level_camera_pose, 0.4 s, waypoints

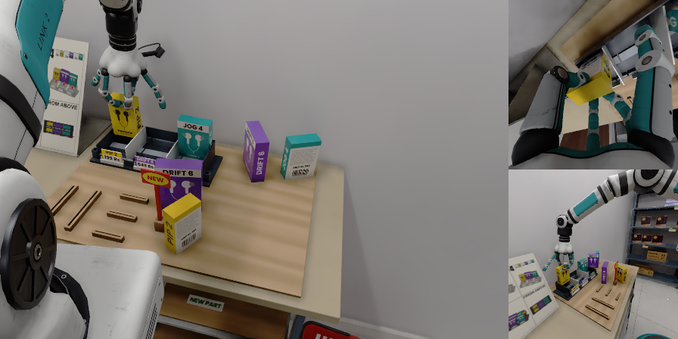R -291 478 839, -12 99 6, -20 3 -98, 29, tips 0 -24 146, 90 -29 145, 12 18 145, -12 18 145, -100 -33 140. Base. Camera 637, 6 63 78, 100 -9 0
R427620460488599506480503402029t500500500i500500500m500500500r500500500l500500500 B500500500

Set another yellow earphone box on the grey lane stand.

R427627460489599506480504402014t500533477m503474488r495475489
